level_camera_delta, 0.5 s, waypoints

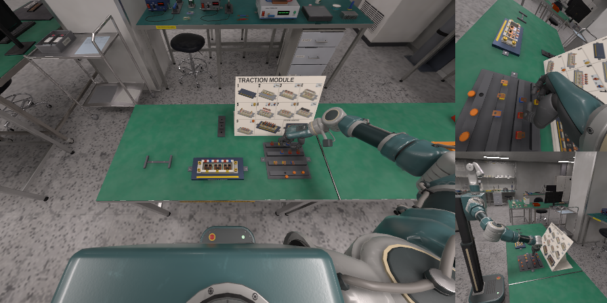R 282 616 376, -4 99 -9, -95 -1 32, 8, tips 18 31 106, 18 64 107, 6 43 74, -10 40 66, -22 39 60. Base. Head 0 60. Camera 689, 0 87 50, 100 0 0

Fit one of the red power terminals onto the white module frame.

R560516510497465500499t500500500i500500500m500500500r500500500l500500500 B500500500
